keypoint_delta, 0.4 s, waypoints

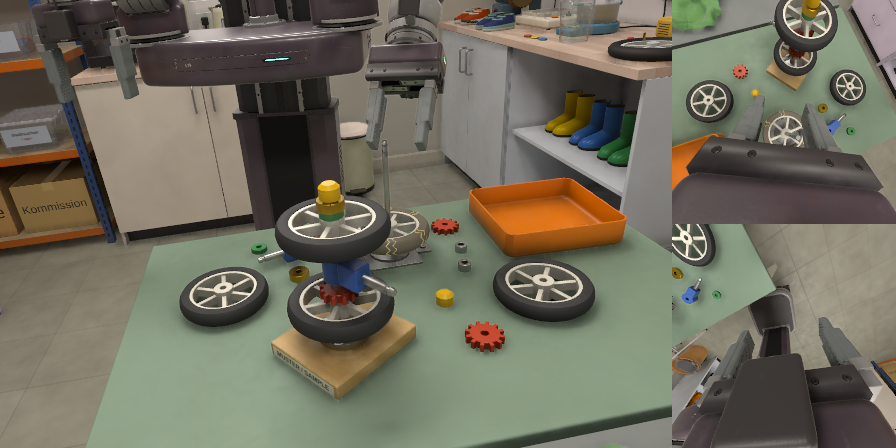R -367 133 764, 0 100 0, -99 0 13, 94. L 60 202 631, -22 76 -62, -93 1 36, 53. Camera 394, -4 45 89, 100 9 0

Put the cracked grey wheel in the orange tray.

R500500500501500499501500499 L487577531499500502498501502
